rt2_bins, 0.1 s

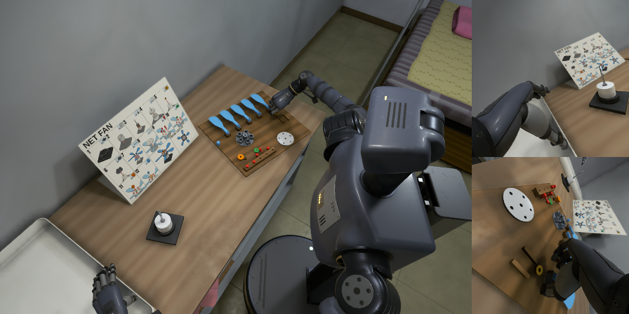R 226 -671 34, 31 -21 -93, 62 79 3, 17, tips 17 24 107, 17 69 108, 6 43 74, -10 40 66, -22 39 60. L 668 213 151, 17 -54 -82, -67 55 -50, 96, tips 15 12 123, 21 -106 124, 4 -106 125, -12 -107 122, -28 -104 102. Base. Camera 358 361 1088, 2 -57 -82, -99 -11 5

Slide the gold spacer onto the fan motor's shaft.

0 127 127 126 128 128 128 209 128 128 128 128 128 128 128 128 128 128 128 128 128 128 128 128 128 128 128 128 128 0 128 128 128 128 128 128 128 128 128 128 128 128 128 128 128 128 128 128
